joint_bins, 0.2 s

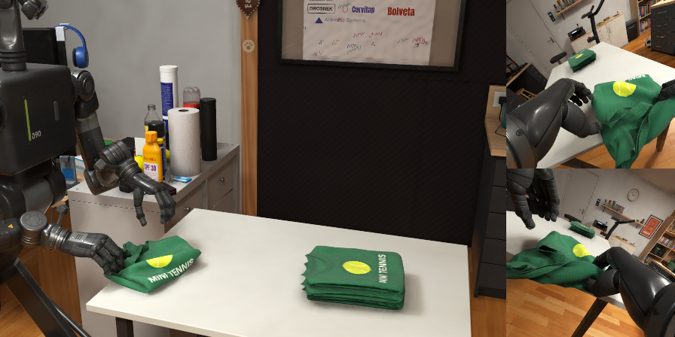R joints -12 41 -46 128 -44 -45 86, 326 -112 829, 48 29 -83, 87 0 50, 4, tips 17 42 122, 20 62 126, 4 61 126, -13 54 122, -28 55 109. L joints 2 15 -38 133 -11 -76 44, 361 39 897, 24 -25 -94, -97 2 -26, 50, tips 15 -14 124, 21 -79 125, 4 -79 125, -13 -79 121, -28 -81 110. Torso joints 335. Base. Camera 1073 -1231 1531, -30 90 -32, 95 32 0

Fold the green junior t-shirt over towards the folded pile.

128 128 128 128 128 128 128 0 128 128 128 128 128 128 128 128 128 128 128 128 128 128 128 128 130 125 123 127 134 125 131 127 127 128 128 128 128 128 128 128 128 128 128 128 128 128 128 128 128 128
